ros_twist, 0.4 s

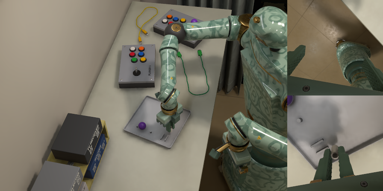R 519 -28 50, 0 1 -100, -88 -48 -1, 14. L 409 338 269, 0 0 -100, 0 -100 0, 110. Base. Camera 786 951 1426, -11 -65 -75, -96 26 -8

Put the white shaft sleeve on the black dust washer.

right_twist: {linear: {x: 0.028, y: -0.194, z: 0.080}, angular: {x: -0.02, y: -0.01, z: 0.00}}
right_gripper: {position: 0.007}
left_twist: {linear: {x: 0.000, y: 0.000, z: 0.000}, angular: {x: 0.00, y: 0.00, z: 0.00}}
left_gripper: {position: 0.110}
cmd_vel: {linear: {x: 0.000, y: 0.000}, angular: {z: 0.000}}
